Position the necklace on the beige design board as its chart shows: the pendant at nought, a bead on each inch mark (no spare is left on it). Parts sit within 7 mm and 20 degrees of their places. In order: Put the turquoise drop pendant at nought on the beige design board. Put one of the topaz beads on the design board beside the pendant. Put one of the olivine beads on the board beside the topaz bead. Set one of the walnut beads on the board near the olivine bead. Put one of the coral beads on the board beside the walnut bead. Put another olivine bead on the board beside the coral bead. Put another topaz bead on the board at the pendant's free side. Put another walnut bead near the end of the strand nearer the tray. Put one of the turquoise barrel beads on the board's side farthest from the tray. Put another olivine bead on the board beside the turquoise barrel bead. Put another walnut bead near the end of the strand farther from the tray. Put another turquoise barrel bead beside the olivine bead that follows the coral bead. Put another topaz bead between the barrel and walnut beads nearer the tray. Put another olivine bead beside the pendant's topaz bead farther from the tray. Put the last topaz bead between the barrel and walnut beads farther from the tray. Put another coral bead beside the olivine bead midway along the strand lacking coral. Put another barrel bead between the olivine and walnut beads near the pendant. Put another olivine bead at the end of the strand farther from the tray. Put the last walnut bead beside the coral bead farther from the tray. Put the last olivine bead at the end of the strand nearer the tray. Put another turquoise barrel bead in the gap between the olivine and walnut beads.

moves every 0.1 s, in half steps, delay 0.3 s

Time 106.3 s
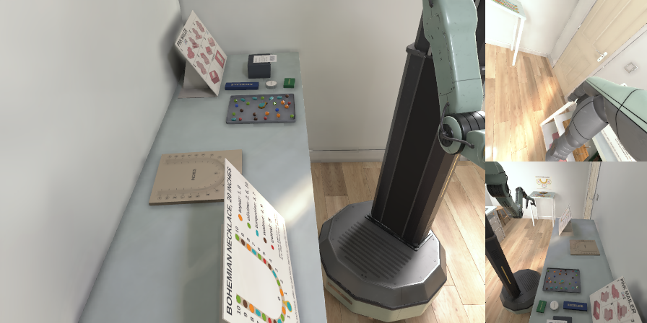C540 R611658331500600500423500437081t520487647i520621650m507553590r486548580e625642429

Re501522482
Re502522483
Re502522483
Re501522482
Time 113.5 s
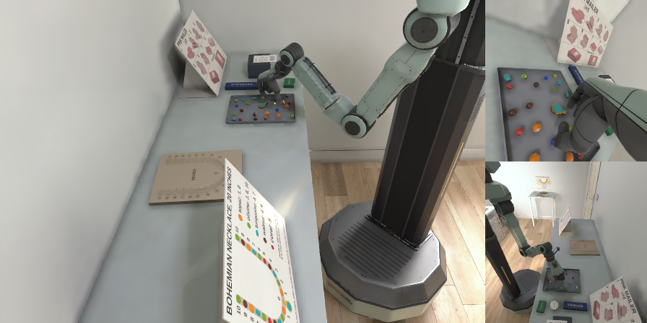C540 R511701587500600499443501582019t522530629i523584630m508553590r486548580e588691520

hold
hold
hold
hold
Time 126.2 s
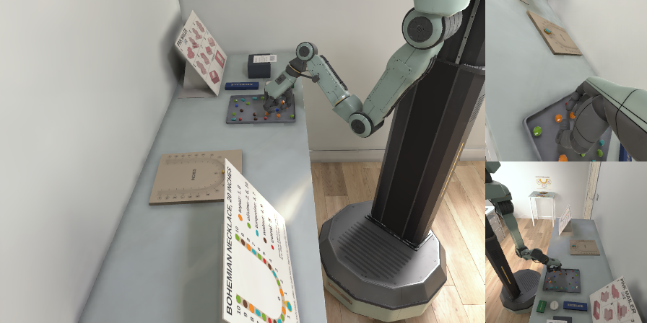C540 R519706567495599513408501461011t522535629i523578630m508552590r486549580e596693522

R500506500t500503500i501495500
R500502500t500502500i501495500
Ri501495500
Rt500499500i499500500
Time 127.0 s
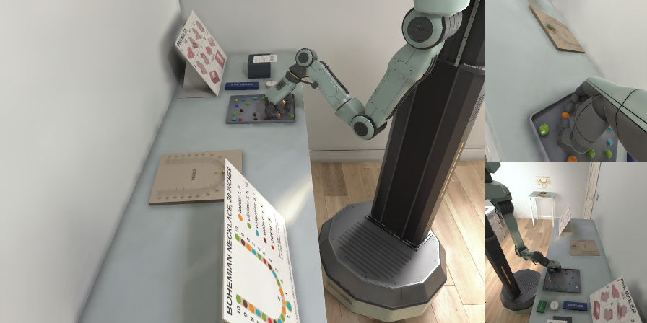C540 R519712567495599513408500461004t522538629i524571631m508552589r486549580e598694519

R500498500t500502500m500500496r500500497
R500490500m500500496r500500497
R499480498t500503499i500497499m500500497r500501497
R492470489i500497499m500501498
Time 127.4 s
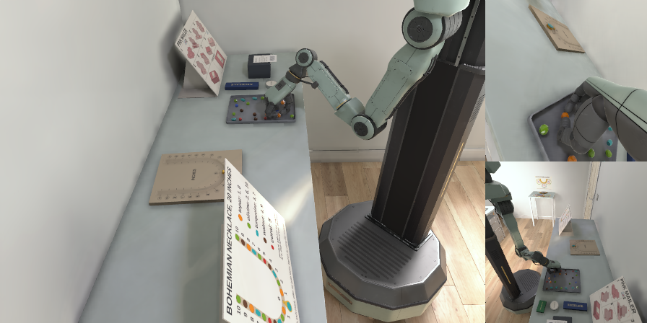C540 R519711567495599513408501461003t522539629i525569631m508552584r487549575e598694519

R482462476497500500500
R468466454
R453478435497500500500
R444486422496500498500
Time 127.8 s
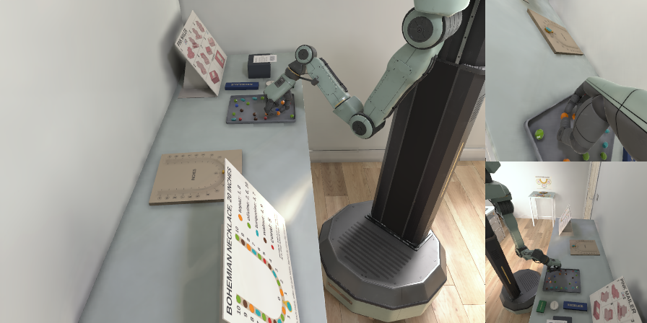C540 R518706565495599513408500461003t522539629i524569631m508553581r486550572e597693520

R440490417496500498500
R439494416494498499500
R440496417
R442498416496500501500
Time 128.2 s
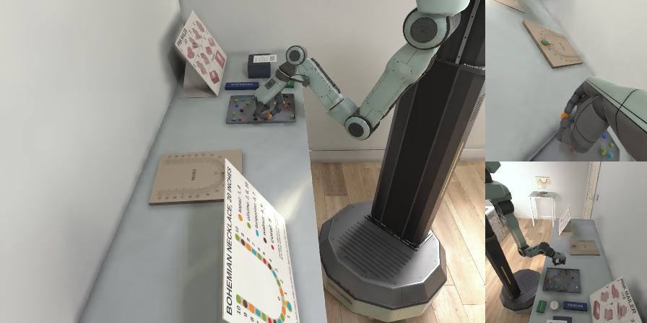C540 R507702550497599510408501461003t522539629i524569631m508553580r486550572e592693518

R440500415494500499500
R439502416494500499500
R439502416496500501500
R440504417496500501500
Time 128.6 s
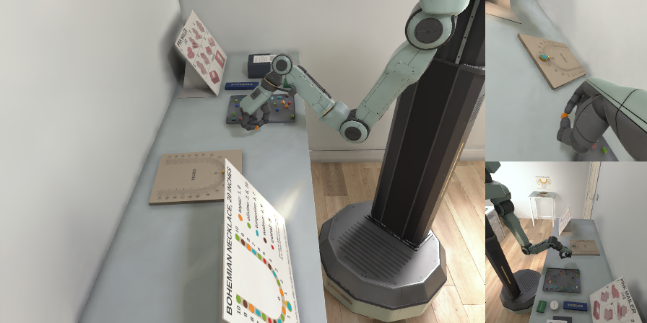C540 R494701531498600507408501460003t522539629i524569631m508553580r486550572e585692513

R440504417494500499500
R440504417494500499500
R441506419496500501500
R447508427496500501500
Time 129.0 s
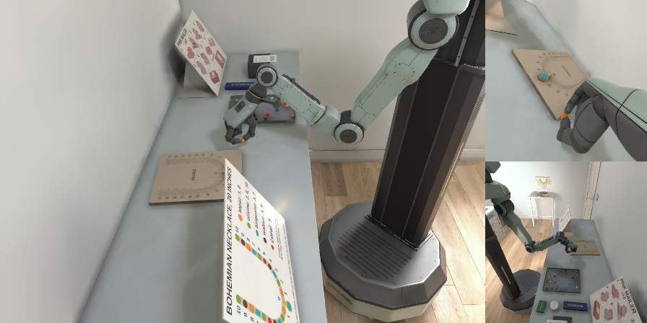C540 R478702510500600503408501460003t522539629i524569631m508553580r486550572e575689507

R457506440
R470504457497500502500
R481502474
R492502489
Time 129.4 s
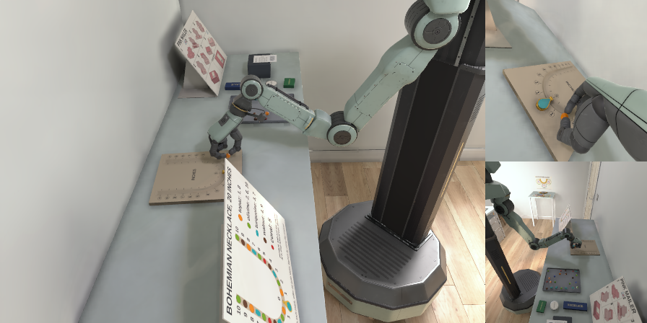C540 R468703495501600501408502460003t522539629i524569631m508553580r486550572e569686502

R496500498
hold
hold
hold
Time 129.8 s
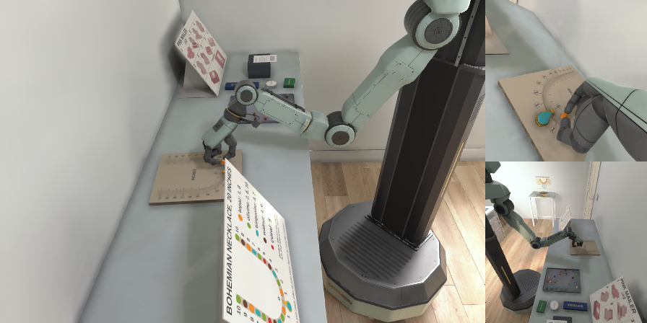C540 R464704490500600500408500460003t522539629i524569631m508553580r486550572e566684500

R500514500
R499526498
R499526498
R499522498
R500516500t500501500i500499500
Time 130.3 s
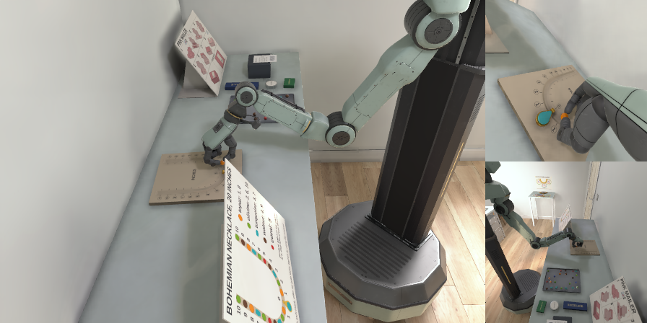C540 R464706490500600500408500460003t522539629i524569631m508553580r486550572e567685500

R500510500t500499500i500501500
hold
Rt500499500i500502500
Rt500498500
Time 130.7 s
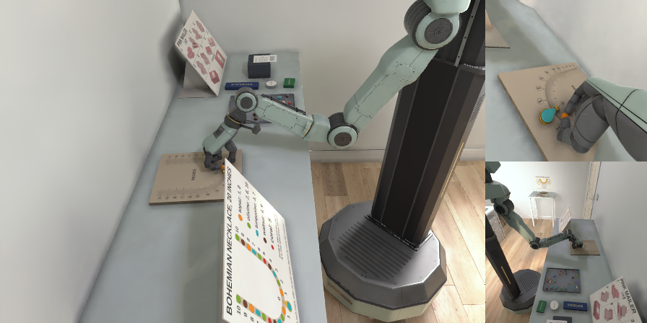C540 R463710489500600500408500460003t522539629i524569631m508553580r486550572e568685500

Rt500496500i499503500
Rt500493501i499508500m500500503r500499502
Rt500496500m500499506r500499505
Rt500499500m500499506r500499506
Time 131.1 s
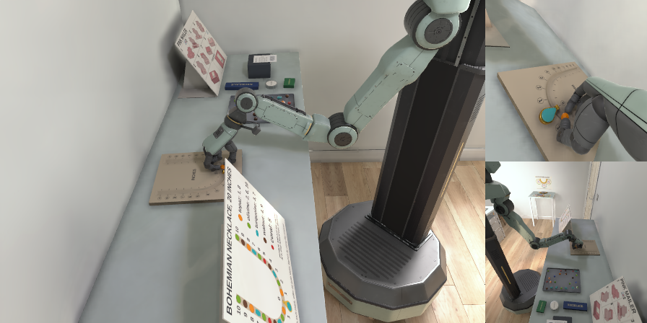C540 R463711490500600500408500460006t522537629i524571631m508553580r486550572e569686500

R500498500t500503500m500500505r500500505
R500490500i500502500m500500503r500500503
R500478503i500501500m500500502
R501466514500498500500i500499500r500500501
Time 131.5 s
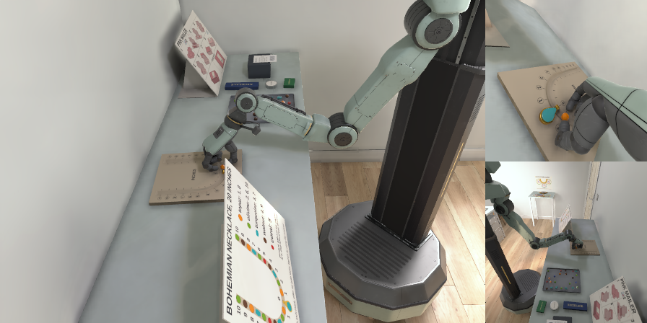C540 R463711489500600500408500460014t522532629i523578631m508552587r487548577e569686500

R503462530502494499500i500499500m500500501
R506466558503486500500
R508474584504480502500
R509484601504478502500
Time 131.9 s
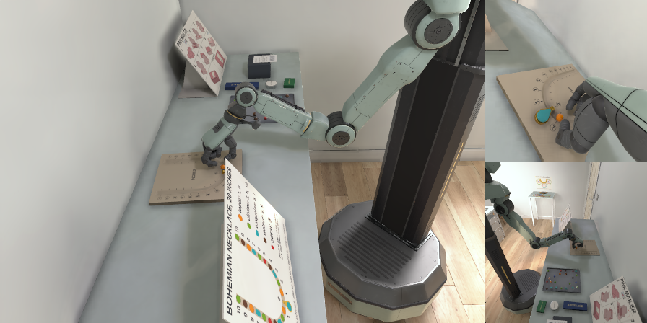C540 R464705492500600500409500459012t522535629i523578631m508552589r487548579e567685500

R510490606503476500500
R508492607504474502500
R509496608504476502500
R511498607504476502500
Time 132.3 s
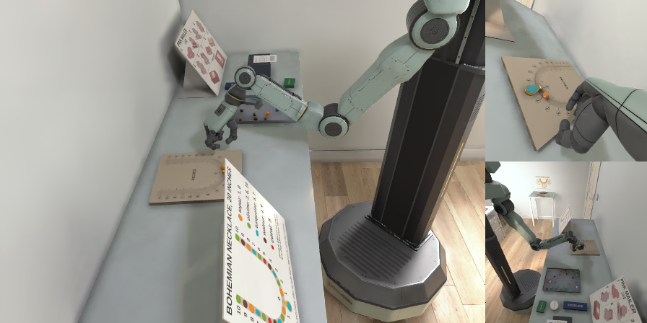C540 R465700511498600503416500446011t522535629i523578631m508552590r487548580e564682509

R511498607505476504500
R511500607505476504500
R509502608502476503500
R509504608502476503500
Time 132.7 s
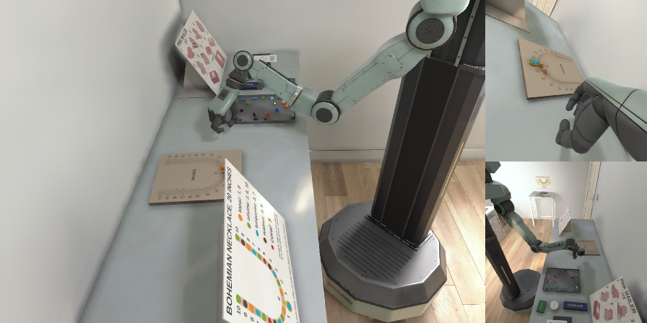C540 R468699535495600505429500430011t522535629i523578631m508552590r487548580e560676522

R510506606505476504500
R509506591505478504500
R508504577502482503500
R507504555501488502500
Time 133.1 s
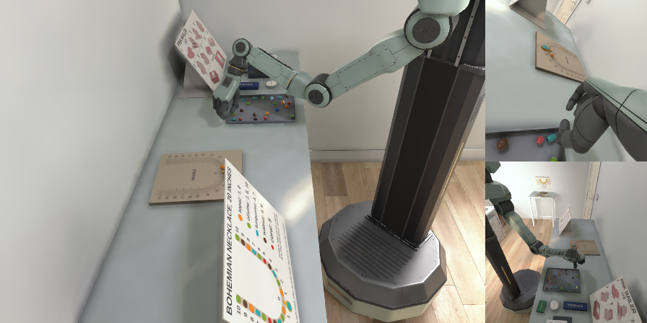C540 R470700560491599506443499418011t522535629i523578631m508552590r487548580e557667536

R504502535503492500500
R499502516
hold
R502500499
